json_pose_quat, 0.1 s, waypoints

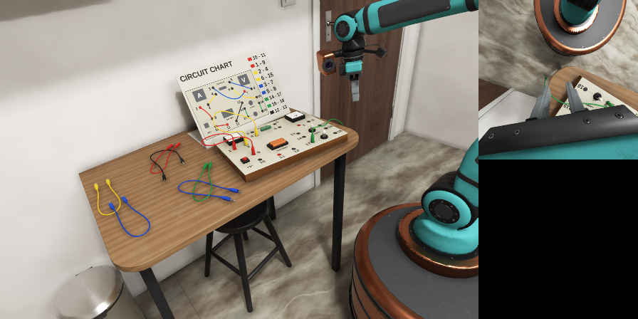R 376 160 897, -12 -6 -99, -86 50 7, 30. Base. Camera -513 671 1298, 85 -8 -52, -18 -97 -15
{"arm": {"position": [0.376, 0.160, 0.897], "rotation": [0.067, 0.501, -0.863, -0.003], "gripper": 0.030}, "base": [0.000, 0.000, 0.000]}

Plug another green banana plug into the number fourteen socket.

{"arm": {"position": [0.400, 0.115, 0.887], "rotation": [0.012, 0.645, -0.753, -0.127]}}
